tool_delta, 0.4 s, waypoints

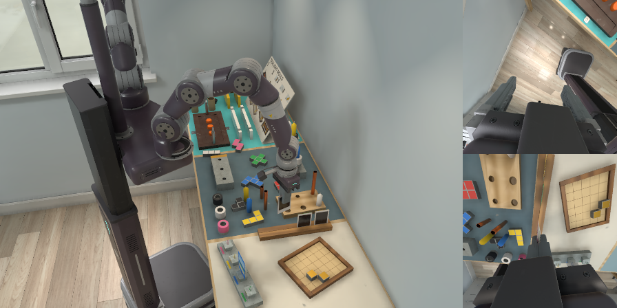R 151 989 1012, 0 100 0, 46 0 -89, 4. L -514 845 1749, 0 100 0, 54 0 -84, 94. Base. Camera 1978, -2 61 79, 100 4 0

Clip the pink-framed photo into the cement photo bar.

R417492462501500438501 L500500500500500500500 B500500500
